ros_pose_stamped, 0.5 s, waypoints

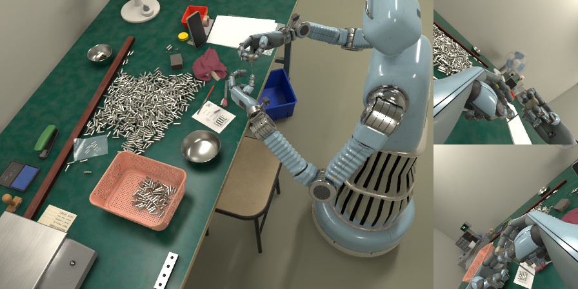R 575 -39 981, -13 99 -6, 99 13 -3, 12, tips 16 74 127, 26 102 128, 7 102 127, -10 65 58, -22 62 51. L 570 26 942, -18 -98 0, -98 18 0, 17, tips 16 -72 126, 26 -106 128, 7 -106 127, -10 -63 72, -21 -61 62. Camera 213 1018 1996, 28 -51 -81, -93 -35 -10
right_pose: {position: {x: 0.5747, y: -0.0388, z: 0.9807}, orientation: {x: -0.487, y: -0.540, z: -0.443, w: 0.524}}
right_gripper: {position: 0.0116}
right_thumb: {thumb_x: 0.0156, thumb_y: 0.0737, thumb_z: 0.1267}
right_index: {index_x: 0.0256, index_y: 0.1017, index_z: 0.1276}
right_middle: {middle_x: 0.0073, middle_y: 0.1019, middle_z: 0.1274}
right_ring: {ring_x: -0.0102, ring_y: 0.0645, ring_z: 0.0575}
right_little: {little_x: -0.0221, little_y: 0.0621, little_z: 0.0510}
left_pose: {position: {x: 0.5698, y: 0.0264, z: 0.9415}, orientation: {x: 0.454, y: -0.543, z: 0.453, w: 0.542}}
left_gripper: {position: 0.0173}
left_thumb: {thumb_x: 0.0160, thumb_y: -0.0719, thumb_z: 0.1261}
left_index: {index_x: 0.0258, index_y: -0.1056, index_z: 0.1276}
left_middle: {middle_x: 0.0069, middle_y: -0.1059, middle_z: 0.1272}
left_ring: {ring_x: -0.0098, ring_y: -0.0626, ring_z: 0.0720}
left_little: {little_x: -0.0207, little_y: -0.0611, little_z: 0.0622}

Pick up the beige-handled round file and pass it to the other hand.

right_pose: {position: {x: 0.5602, y: -0.0326, z: 0.9809}, orientation: {x: -0.455, y: -0.542, z: -0.454, w: 0.541}}
right_gripper: {position: 0.0000}
right_thumb: {thumb_x: 0.0169, thumb_y: 0.0840, thumb_z: 0.1232}
right_index: {index_x: 0.0250, index_y: 0.0959, index_z: 0.1256}
right_middle: {middle_x: 0.0068, middle_y: 0.0965, middle_z: 0.1257}
right_ring: {ring_x: -0.0106, ring_y: 0.0650, ring_z: 0.0575}
right_little: {little_x: -0.0213, little_y: 0.0621, little_z: 0.0507}
left_pose: {position: {x: 0.5699, y: 0.0262, z: 0.9413}, orientation: {x: 0.454, y: -0.542, z: 0.454, w: 0.542}}
left_gripper: {position: 0.0176}
left_thumb: {thumb_x: 0.0159, thumb_y: -0.0717, thumb_z: 0.1262}
left_index: {index_x: 0.0258, index_y: -0.1057, index_z: 0.1276}
left_middle: {middle_x: 0.0069, middle_y: -0.1056, middle_z: 0.1271}
left_ring: {ring_x: -0.0096, ring_y: -0.0628, ring_z: 0.0711}
left_little: {little_x: -0.0200, little_y: -0.0613, little_z: 0.0617}
